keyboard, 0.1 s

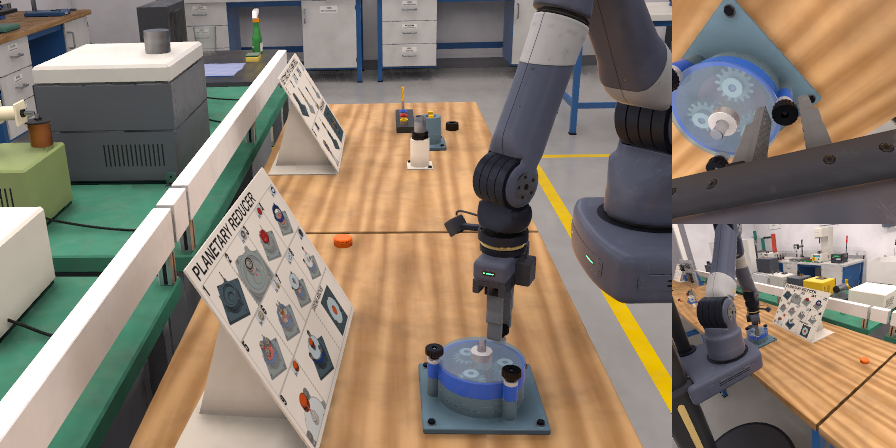R 222 565 1038, 1 100 0, 49 0 87, 31. Base. Camera 655, -1 36 93, 100 3 0

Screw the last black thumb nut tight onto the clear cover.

> w1 q12
